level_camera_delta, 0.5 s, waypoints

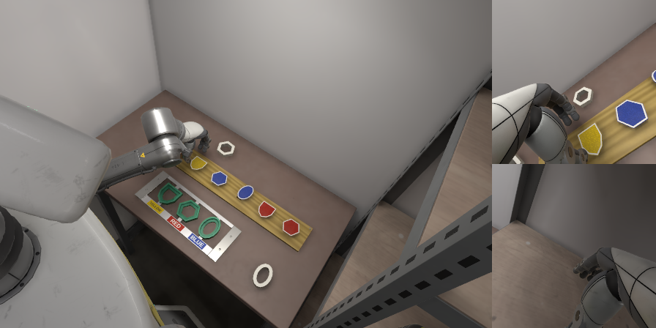R 518 649 135, 0 100 0, 71 0 71, 104, tips 9 -10 133, 25 112 135, 7 113 135, -11 113 131. L -77 800 617, -1 100 0, -59 0 -81, 47, tips 14 -20 134, 25 -83 136, 6 -83 135, -10 -43 69. Camera 869, 8 80 59, 99 -10 0

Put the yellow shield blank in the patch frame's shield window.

R500500500500500500500 L504512494500498499513t499507500i500494500m501495501r499500502
